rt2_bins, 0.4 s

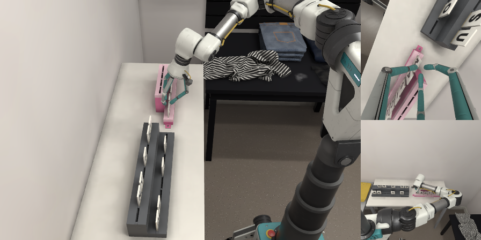R 538 -373 105, 29 -3 -96, 95 -10 29, 21, tips 0 -17 200, 14 8 199, -14 8 200. Base. Camera 548 716 1031, -4 -72 -69, -100 6 0

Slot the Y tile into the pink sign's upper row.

0 142 182 157 128 128 128 225 128 128 128 128 128 128 128 128 128 128 128 128
